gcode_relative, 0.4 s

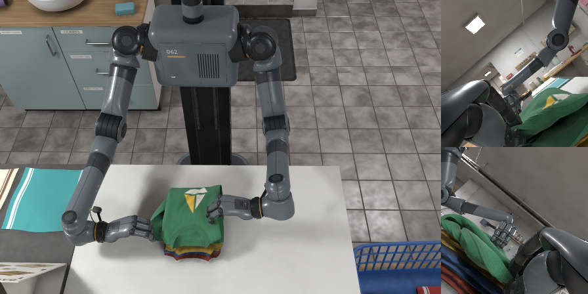R 616 -109 76, -4 78 -62, -4 62 78, 0, tips 15 32 124, 24 45 115, 6 43 111, -13 56 121. L 561 83 110, 3 -64 -77, -2 77 -64, 0, tips 16 -36 125, 24 -52 125, 6 -51 125, -13 -48 121. Base. Camera 1189 177 1284, -60 -6 -80, -6 100 -3

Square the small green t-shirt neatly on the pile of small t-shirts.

T1 G91 G1 X0.0 Y-5.0 Z-0.5
T2 G91 G1 X0.0 Y0.0 Z0.0 A0.0 B0.0 C0.0 S0.1
